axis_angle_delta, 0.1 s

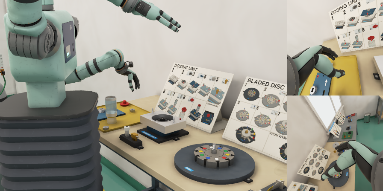R 404 -145 546, 61 66 -43, 57 -75 -33, 81, tips 13 -10 103, 18 89 104, 3 90 105. L 287 443 180, 25 -14 -96, -39 -92 3, 46, tips 13 -10 104, 20 -68 105, 5 -69 105. Base. Camera 325 -1212 610, 0 96 -27, 100 -1 -2

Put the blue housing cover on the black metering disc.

right position: 0.0 0.0 0.0
left position: -4.1 3.9 -0.7; rotation: 0.09 0.29 0.95 14.2; gripper: 4.8; thumb: 0.0 0.0 0.0; index: 0.0 -0.1 0.0; middle: 0.0 -0.1 0.0
base: 0.0 0.0 0.0
